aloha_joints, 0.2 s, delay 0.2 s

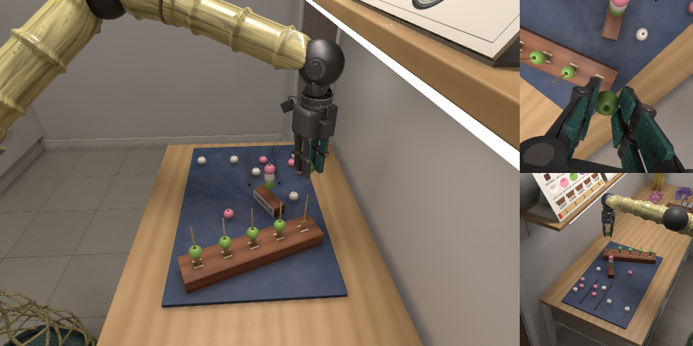R joints 125 15 -81 89 54 -75 36, 455 -859 239, 0 0 -100, 74 -67 0, 26. Torso joints 610. Base. Camera -141 -918 647, 77 23 -59, 29 -96 0
[2.188, 0.260, -1.413, 1.554, 0.946, -1.304, 0.631, 0.23, 0.610, 0.000, 0.000, 0.000]

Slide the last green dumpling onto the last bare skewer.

[2.202, 0.286, -1.432, 1.573, 0.937, -1.294, 0.607, 0.18, 0.611, 0.000, 0.000, 0.000]
